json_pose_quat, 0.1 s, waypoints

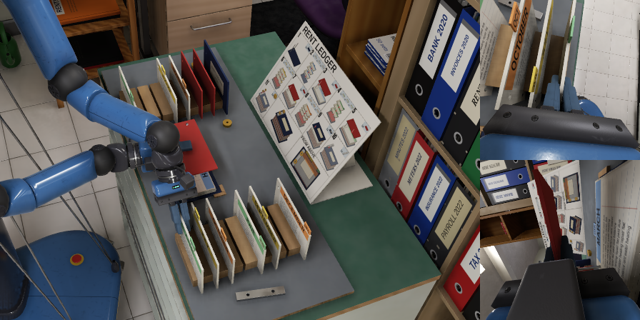R 490 40 111, 98 21 0, 0 0 -100, 8. L 488 -193 89, 20 -54 -81, -94 -35 0, 9. Base. Camera 552 -1041 1309, 5 66 -75, 100 -2 5
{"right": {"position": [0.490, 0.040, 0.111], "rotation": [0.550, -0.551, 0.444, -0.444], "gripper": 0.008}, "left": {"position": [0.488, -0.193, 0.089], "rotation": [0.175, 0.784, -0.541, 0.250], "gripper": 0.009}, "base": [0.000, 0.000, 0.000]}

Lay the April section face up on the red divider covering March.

{"right": {"position": [0.490, 0.040, 0.095], "rotation": [0.553, -0.548, 0.440, -0.448], "gripper": 0.040}, "left": {"position": [0.489, -0.193, 0.141], "rotation": [0.175, 0.784, -0.540, 0.252], "gripper": 0.000}}
